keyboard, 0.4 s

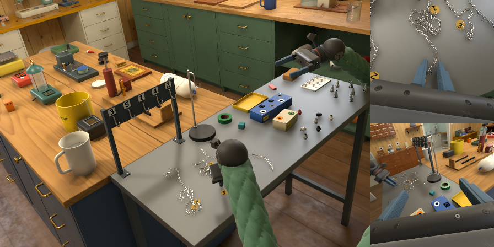R 327 593 1296, -96 19 -23, -24 -2 97, 110. L 38 781 880, -9 88 47, 98 -1 20, 22. Camera 799, -6 52 85, 99 12 0

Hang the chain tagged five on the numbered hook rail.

R> d1 L> f1
